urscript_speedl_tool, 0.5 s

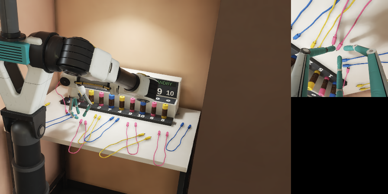R -280 811 1446, 4 97 26, -100 3 2, 27, tips 0 -20 199, 17 10 199, -17 10 199. Base. Camera 864, 3 43 90, 100 -8 0

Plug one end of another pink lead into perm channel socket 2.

speedl(in_tool([0.011, 0.008, 0.038, -0.04, 0.32, 0.00]), a=5)
rq_move(216)
set_thumb([0.000, 0.000, 0.000])
set_index([0.000, 0.000, 0.000])
set_middle([0.000, 0.000, 0.000])
set_base([0.000, 0.000, 0.000])
